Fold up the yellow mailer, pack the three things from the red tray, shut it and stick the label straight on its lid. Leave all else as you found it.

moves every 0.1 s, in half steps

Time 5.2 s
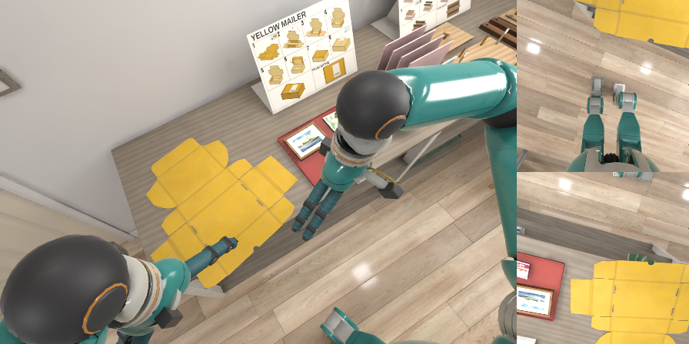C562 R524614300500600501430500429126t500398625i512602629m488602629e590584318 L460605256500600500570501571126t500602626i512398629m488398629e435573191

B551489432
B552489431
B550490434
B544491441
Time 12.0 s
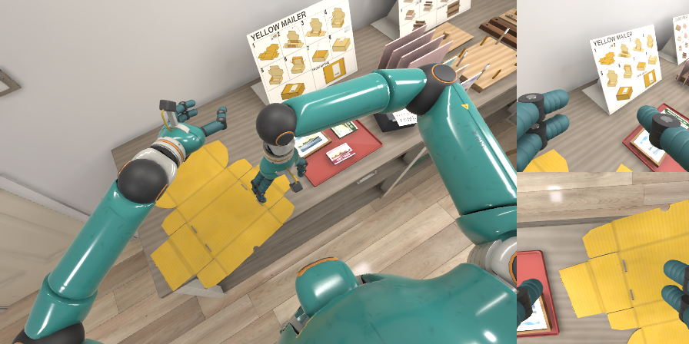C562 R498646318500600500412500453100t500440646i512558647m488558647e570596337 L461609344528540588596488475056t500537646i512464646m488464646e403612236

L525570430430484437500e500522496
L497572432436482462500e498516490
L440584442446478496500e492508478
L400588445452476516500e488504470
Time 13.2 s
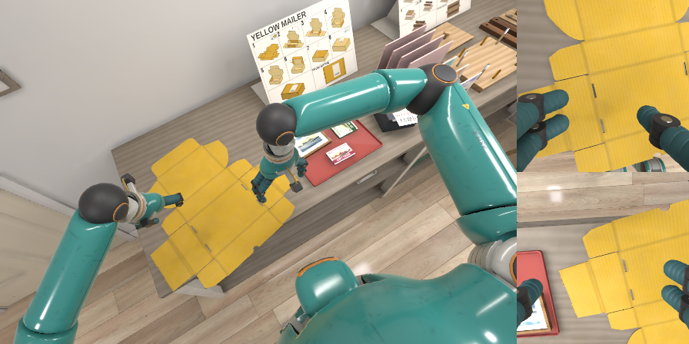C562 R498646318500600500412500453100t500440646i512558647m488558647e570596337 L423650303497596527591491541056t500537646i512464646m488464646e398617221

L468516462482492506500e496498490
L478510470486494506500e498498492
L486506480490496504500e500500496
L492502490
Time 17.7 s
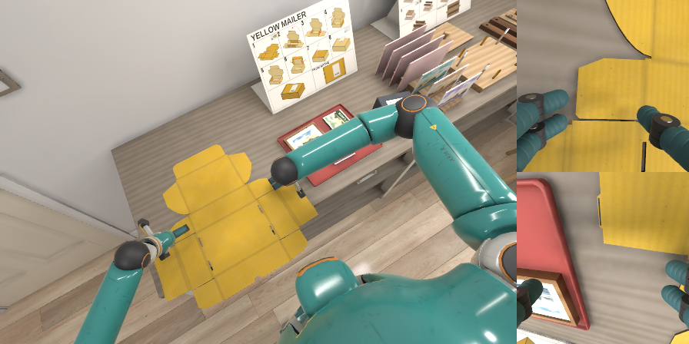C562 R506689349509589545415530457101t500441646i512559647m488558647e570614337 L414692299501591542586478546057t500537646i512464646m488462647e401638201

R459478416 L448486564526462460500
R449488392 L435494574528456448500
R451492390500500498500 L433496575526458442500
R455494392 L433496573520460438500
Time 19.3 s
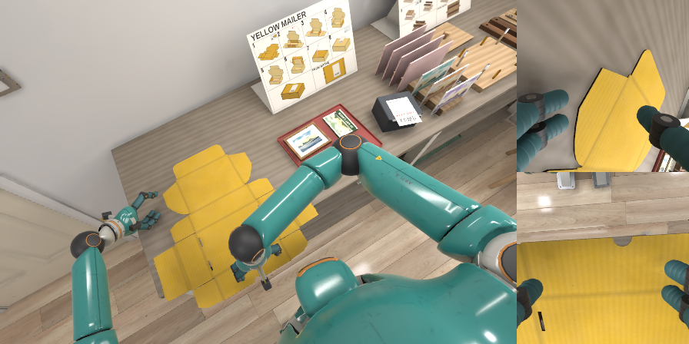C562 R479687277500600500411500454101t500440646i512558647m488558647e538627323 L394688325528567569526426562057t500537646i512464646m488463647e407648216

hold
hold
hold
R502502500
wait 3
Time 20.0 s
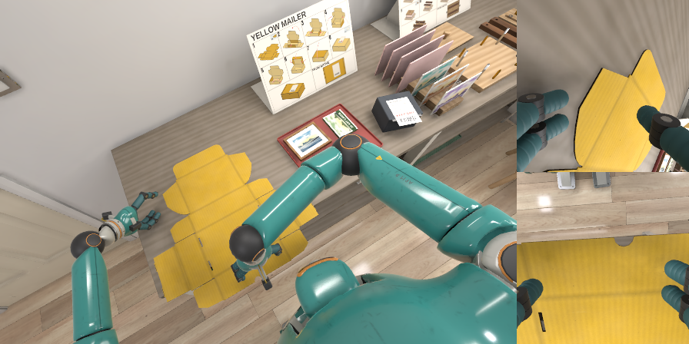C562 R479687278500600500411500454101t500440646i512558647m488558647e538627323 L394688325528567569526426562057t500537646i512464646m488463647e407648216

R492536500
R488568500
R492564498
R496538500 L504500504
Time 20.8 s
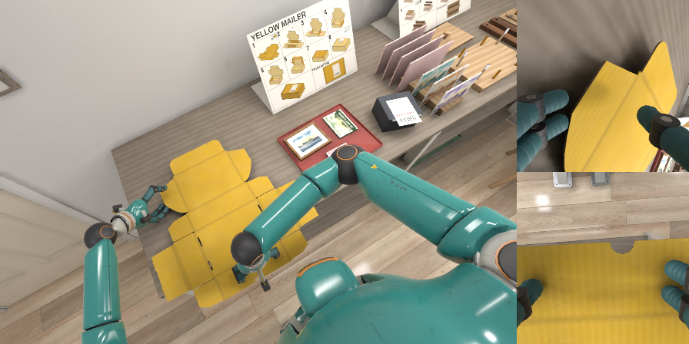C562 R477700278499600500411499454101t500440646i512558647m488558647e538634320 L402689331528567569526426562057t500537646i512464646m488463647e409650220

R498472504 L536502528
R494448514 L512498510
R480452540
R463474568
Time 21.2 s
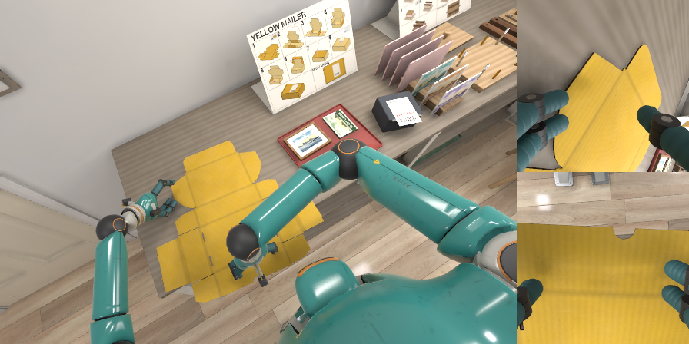C562 R475692281500600500411500454101t500440646i512558647m488558647e538629322 L407689335528567569526426562057t500537646i512464646m488463647e411650222

R453490586
R453496590504500502500
R469510576520500504500
R486522558532500508500e494484500
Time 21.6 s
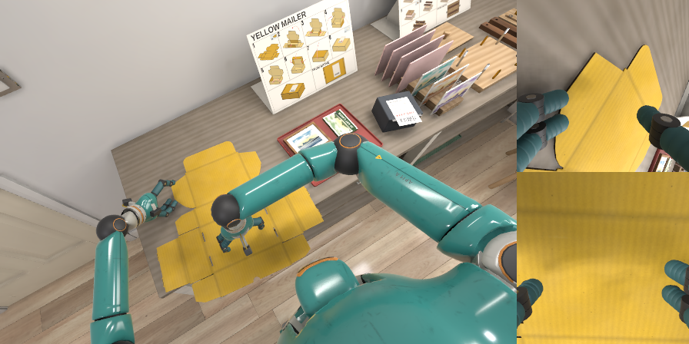C562 R467691300499600505411502454101t500440646i512558647m488558647e537626323 L407689335528567569526426562057t500537646i512464646m488463647e411650222

R496530532526500508500
R500530514
R500530502504500502500
R500526498
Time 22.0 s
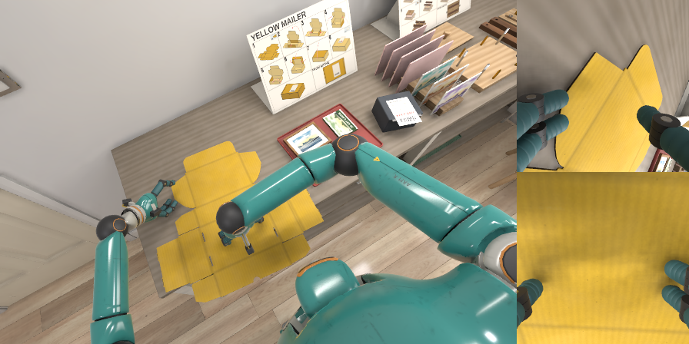C562 R466696304495598517411504455101t500440646i512558646m488558647e537626322 L407689335528567569526426562057t500537646i512464646m488463647e411650222

R502520498
R502520500
R502518500
hold
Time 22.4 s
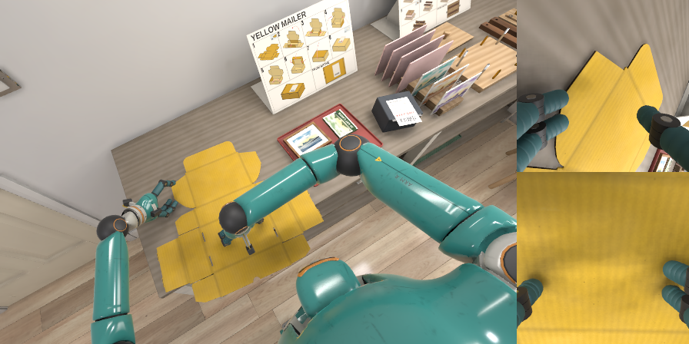C562 R466697304492598516411501454100t500440646i512557645m488558647e538627323 L407689335528567569526426562057t500537646i512464646m488463647e411650222

Ri500502502
hold
L496496502
Ri500503502
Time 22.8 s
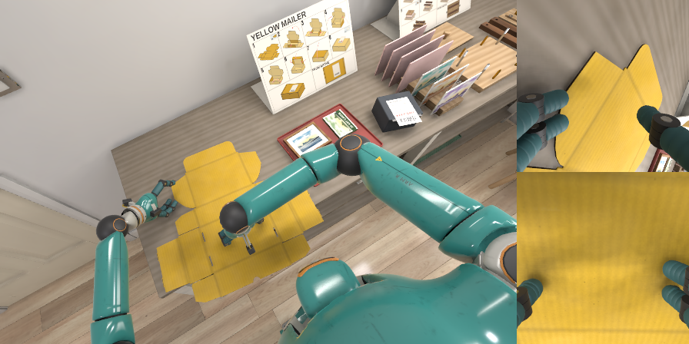C562 R466697304492598516411500454100t500440646i512557646m488558647e538627323 L407689335528567569526426562057t500537646i512464646m488463647e411650222

L496498502
hold
Ri500504501
hold
R502516500 L490500494
R502512500 L474502482
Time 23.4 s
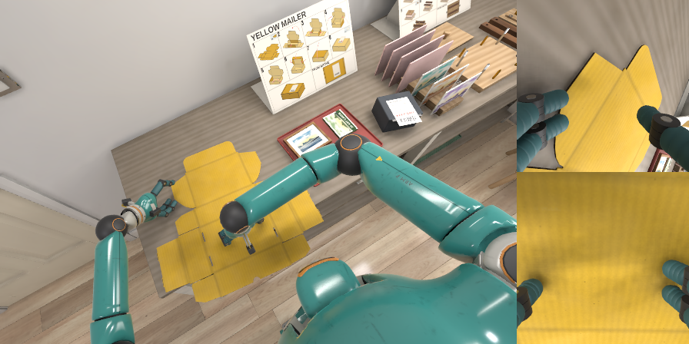C562 R466697304492598515411500454100t500440646i512557647m488558647e539627323 L406689334528567569526426562057t500537646i512464646m488463647e411650222

R500512498504498492500i500504501 L460504472
R498512496504494492500 L456502470
R496512494504492494500i500505500 L456502470
R498514494504490494500 L460504470
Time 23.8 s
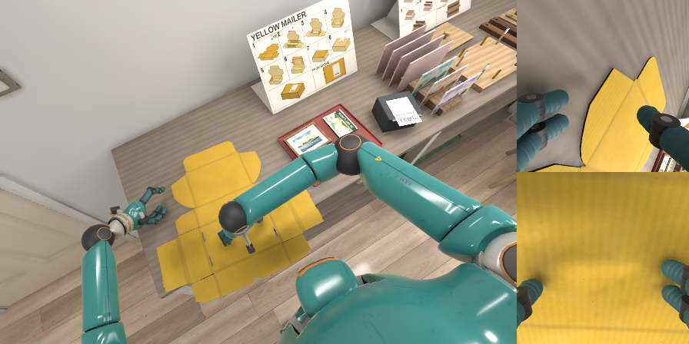C562 R466697305492598516413501451100t500440646i512556648m488558647e538627323 L398689328528567569526426561057t500537646i512464646m488463647e409649218

R498514492504488494500 L468504476e490490486
R496514490502488494500i500506499 L484502488
R500500486502490494500
R508474482500496492500i500505500
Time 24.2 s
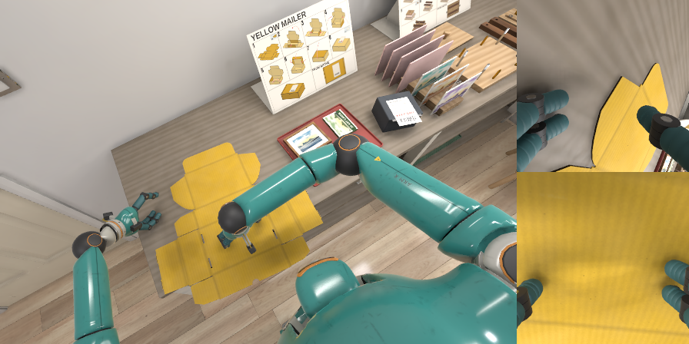C562 R465697303492599515416501445102t500440646i512560647m488558647e538626323 L394690325528567569526426562057t500537646i512464646m488463647e408648216

R524460462490506492500 L498498500
R549470428474518490500i500498500
R561496404472518488500i500496500
R557516398i500496500e502526492
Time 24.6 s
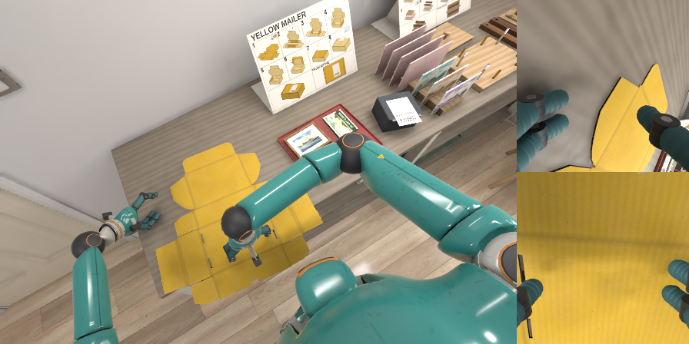C562 R474691289499600502412500453102t500440646i512561647m488558647e540627324 L394689325528567569526426561057t500537646i512464646m488463647e408648216

R539528416496502498500
R520532452
R508534482i500499500
R502534498
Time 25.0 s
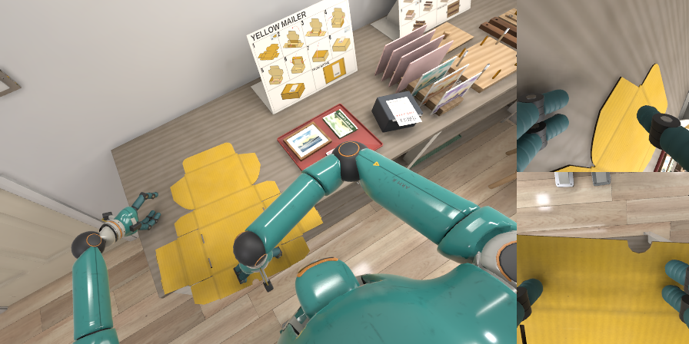C562 R479698277499600500411499454101t500440646i512559647m488558647e539632321 L393689325528567569526426561057t500537646i512464646m488463647e408648216

R500526502
R500514500t500501500
hold
hold
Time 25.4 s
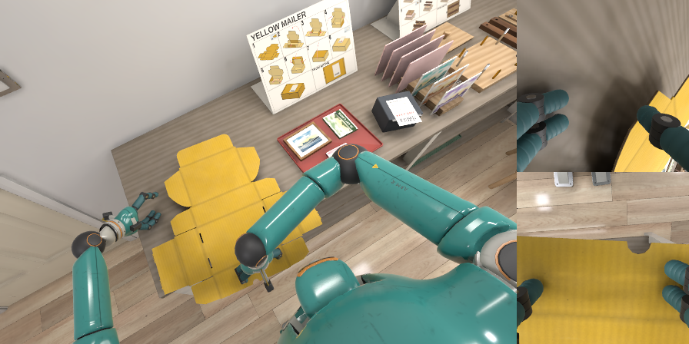C562 R479701277499600500411499454101t500441646i512558647m488558647e539634321 L394689325528567569526426562057t500537646i512464646m488463647e408648216

R500502500
hold
L502504500
Rm500499500
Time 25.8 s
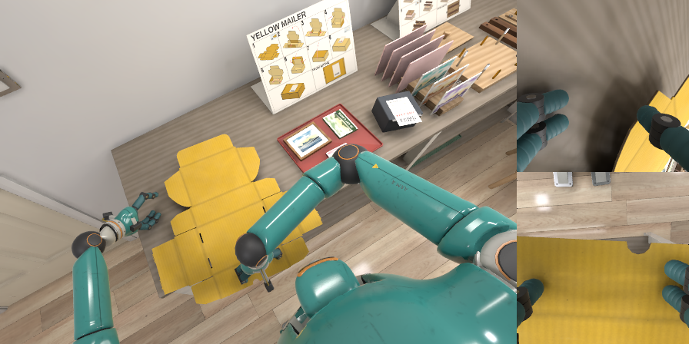C562 R479701277499600500411499454100t500441646i512558647m488558647e539634321 L394690325528567569526426562057t500537646i512464646m488463647e408648216

L502504498
hold
hold
hold
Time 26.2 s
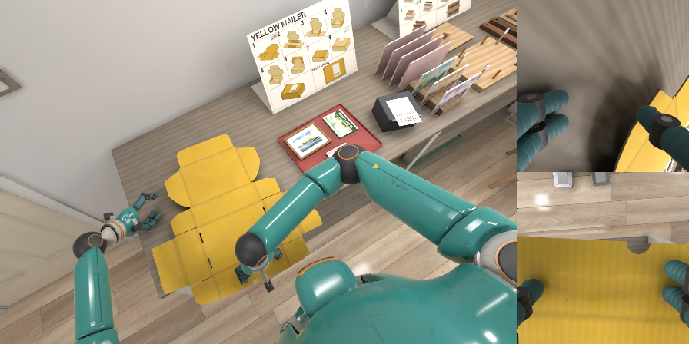C562 R479701277499600500411499454100t500441646i512558647m488558646e539634321 L394690325528567569526426562057t500537646i512464646m488463647e408648216

L522500522500510500500
L546502542500520500500
L560500552500518500500
L560500548498510500500
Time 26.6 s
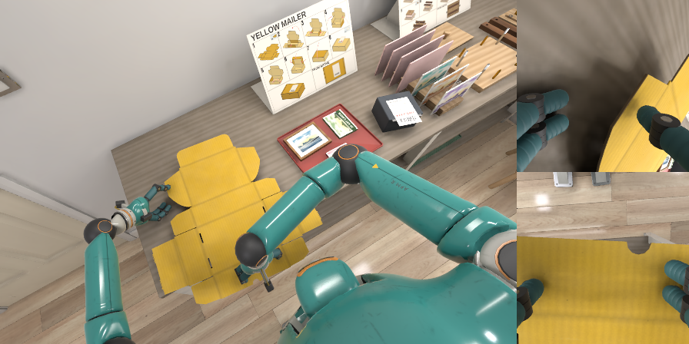C562 R479701277499600500411499454100t500441646i512558647m488558646e539634321 L404690333536567565532426558057t500537646i512464646m488463647e410648224

L558496546
R498496500500502498500t500496500i500503500m500503500 L554494542
R488476498500512498500 L536496526
R478454496500520500500t500496500i500504500m500505500 L514498510
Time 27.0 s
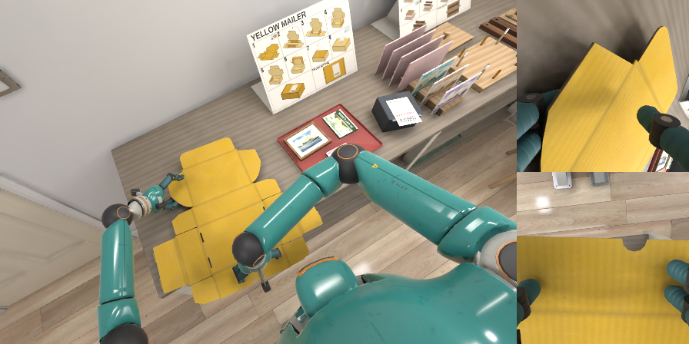C562 R477697277499600500409500459106t500438646i512561647m488561646e538633321 L413689340536567565533426559057t500537646i512464646m488463647e413649230

R476456498500516500500t500495500i500505500m500506500
R476470508500508500500t500497500i500503500m500503500
R474482530t500493500i500507500m500506500
R470490550500502500500t500497500i500503500m500502500 Lm500501499
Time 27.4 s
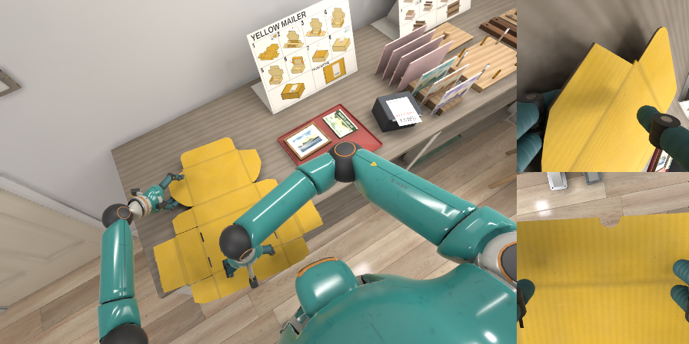C562 R472691281500600500407500464118t500432646i512567647m488567646e535629320 L413689340536567565533426559057t500537646i512464646m488463647e413649230

R466494564t500494500i500508500m500508500
R463496570t500498500i500502500m500502500
R468500564t500493499i500508498m500508498
R474504552t500497500i500502500m500502500
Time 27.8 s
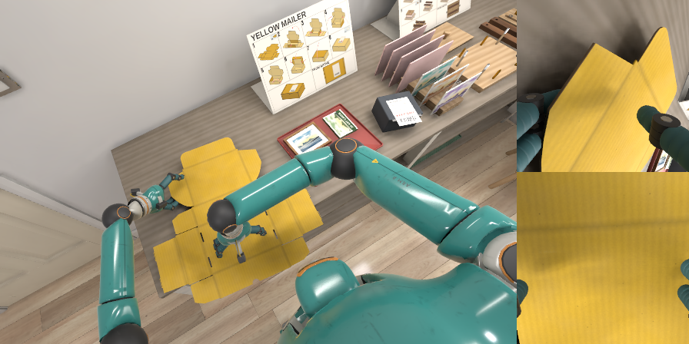C562 R465691295500600500406500465126t500426645i512573646m488573646e535627321 L413689340536567565533426559056t500537646i512464646m488464646e413649230

R478512540t500490496i500509496m500509496
R480520534t500498500i500501500m500501500 Lm500501501
R486526522t500492496i500508496m500508496
R492528512t500495497
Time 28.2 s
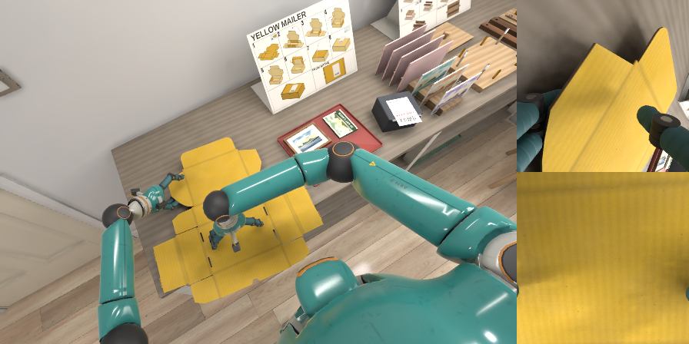C562 R462695301500600500407500464126t500419643i512579644m488579644e534628319 L413689340536567565533426559056t500537646i512464646m488464647e413649230

R498532504i500505497
R500530500 L498500498
R500520500500494500500 L492500490500494500500m500500499
R500510498500490500500 L486500482500490500500m500500499
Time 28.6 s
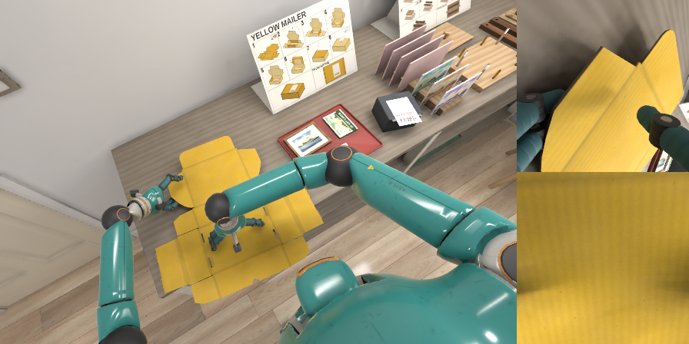C562 R461699302500600500407500462126t500415640i512583642m488583642e533630318 L412689339534567566531426559057t500537646i512464646m488463647e413649229

R500508498500488500500 L482500476500488500500m500501500
R498506498500486500500 L482498476500488500500
R498506500500486502500e498494502 L482498476500488500500
R500506500500486502500 L484498478500488500500
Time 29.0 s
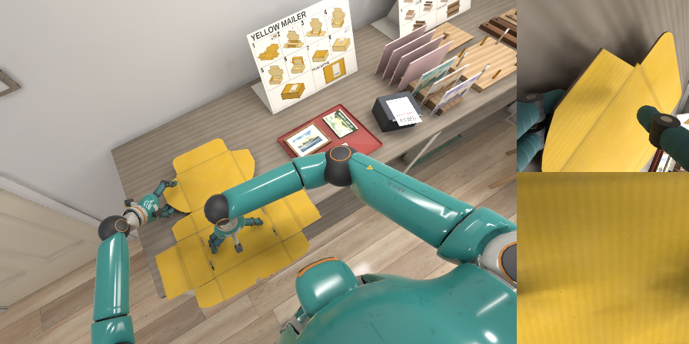C562 R461699301500600500411500455126t500415640i512583642m488583642e533630318 L408689333528567569526426562057t500537646i512464646m488463647e411650222

L490498486
Rt500502501
L500500500500500500500m500503499
L500500502
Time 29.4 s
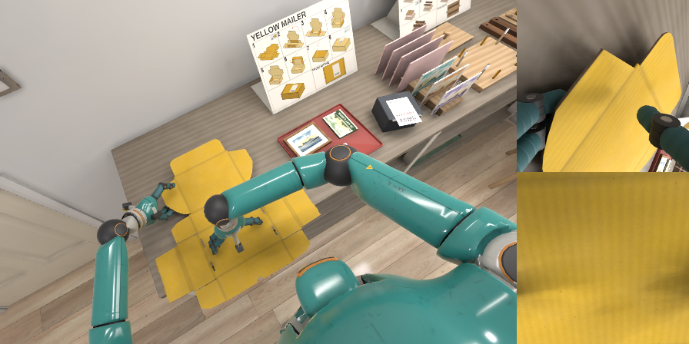C562 R461699301500600500412500453126t500415640i512583641m488583641e532629318 L407689332527567569524426562056t500537646i512464646m488464647e410651219

R500504500t500502501i500501499
R500492500
R502482500t500505503i500496502m500496502
R504480502502498502500m500495503 Lm500502500
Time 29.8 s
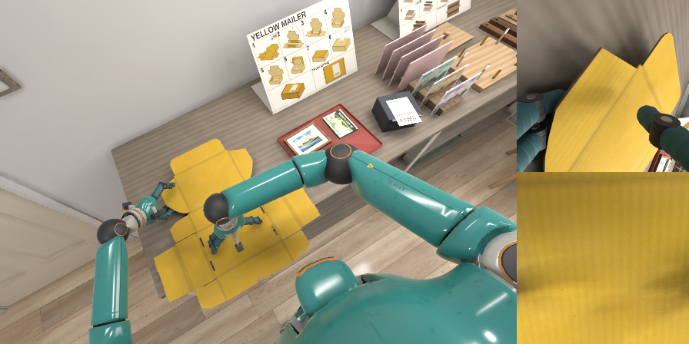C562 R461697301500600500412500452126t500418641i512582642m488582642e533628319 L407689333527567569525426562056t500537646i512464646m488465646e410651219

R506486502504500502500t500508505i500492505m500495503
R512492504508500502500t500503502i500492504m500496502
R518494506510500504500t500506503m500492503
R522496506512502504500t500509501i500490501m500489502 Lm500500501
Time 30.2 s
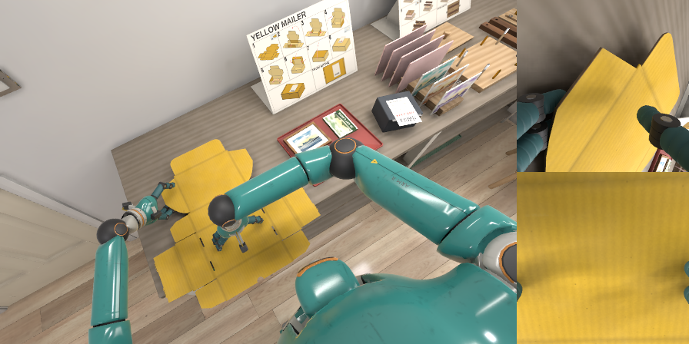C562 R464695302497600507412501453126t500424645i512574646m488574645e535627321 L407689332527567569525426562055t500537646i512464646m488466646e410651219

R524500506514502504500t500509501i500489501 Lm500499501
R520502506514502502500t500507500i500493500m500493500
R516500506512502502500t500508500i500495500m500494500
R510502504508502500500t500509500i500495500m500494500
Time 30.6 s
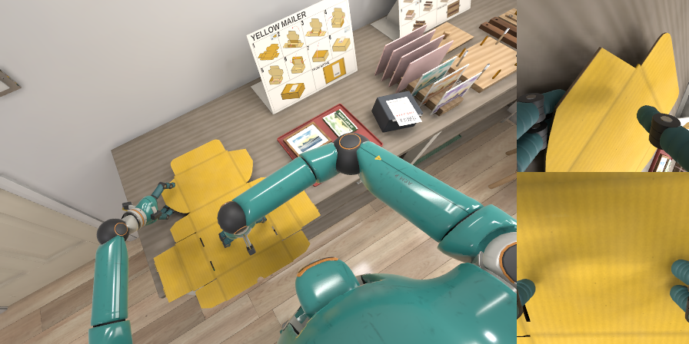C562 R468695304495599516411503454111t500436646i512563647m488564646e538626323 L407689332527567569525426562056t500537646i512464646m488464647e410651219

R506508502504500500500i500495500m500494500
R502520500t500500499i500496500m500495500 Lm500500499
R502528500500500500500t500499500i500497500
R502526500t500501500
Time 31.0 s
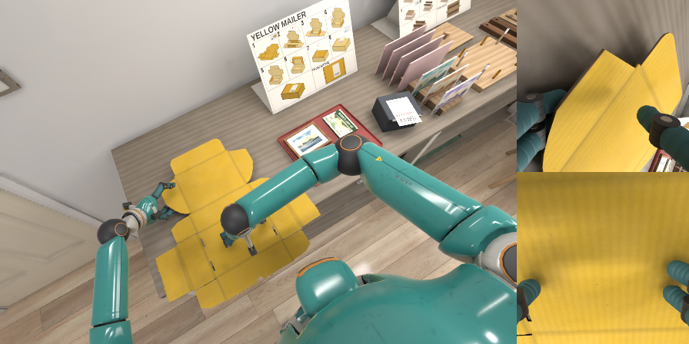C562 R468697304493598517411502454104t500438645i512560645m488559646e539627323 L408689332527567569525426562057t500537646i512464646m488463647e410651219

R504522500t500501501i500496502m500497501
Rt500502500i500498502m500499501
Lm500501500
Ri500498502m500501500
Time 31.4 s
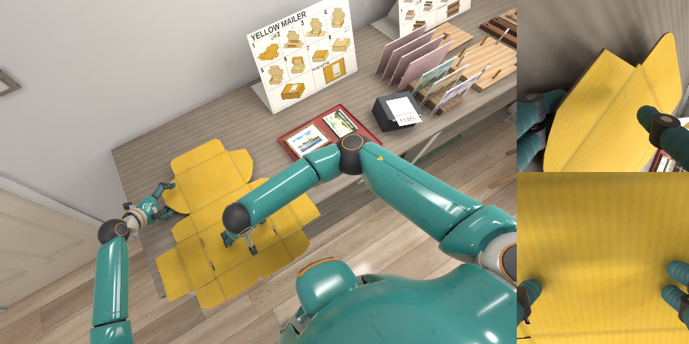C562 R468697304492598516411500454102t500440646i512560645m488558647e540628324 L408690332527567569525426562056t500537646i512464646m488463646e410651219

L506486496506510506500
Rt500502500i500497503 L522460488522536524500
Ri500496503 L538442474538560540500m500502500
L544438460546568546500
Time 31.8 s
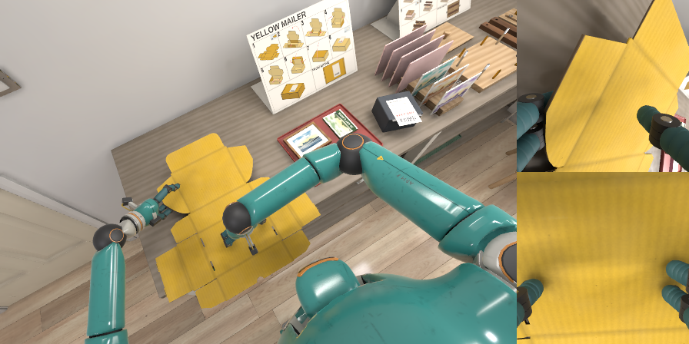C562 R468697304492598515411500454101t500441645i512559646m488558647e540628324 L413681328536559572555424535058t500537646i512464646m488461647e409651215

L542448448548568546500
Ri500496502 L543460434550568544500m500505500
L543476426552566542500m500506499
L541496426554566542500
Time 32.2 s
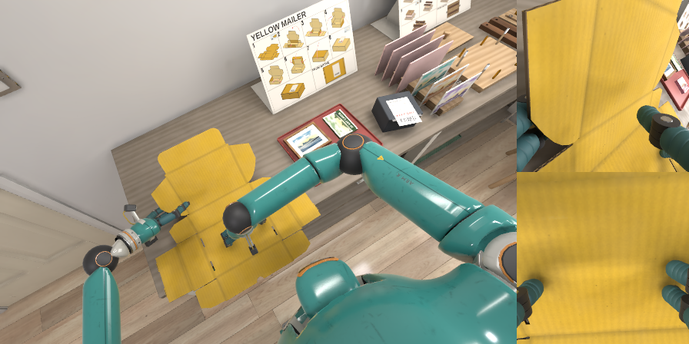C562 R468697304492598515411500454101t500441645i512559646m488558647e540628324 L422674316552548571579441482058t500537646i512463646m488461647e410655202

Ri500495502 L541510428554566542500m500507499
L539516430554568540500i500501500
L537522432554568540500m500507500
Rt500500501i500495503 L533528434554566540500
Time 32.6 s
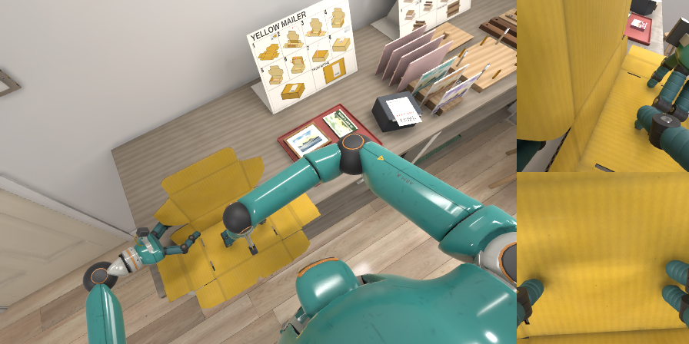C562 R468697304492598515411500454101t500441645i512559646m488558647e540628324 L431677299573539556564489424057t500537646i512463646m488463647e414661196

Rt500500501i500494503 L526528444546556534500i500502501
Rt500500501 L514516472526532518500m500507499
Rt500500499 L498502502498502500500i500501500
Rt500502500i500497501m500499500 L478490536468470484500
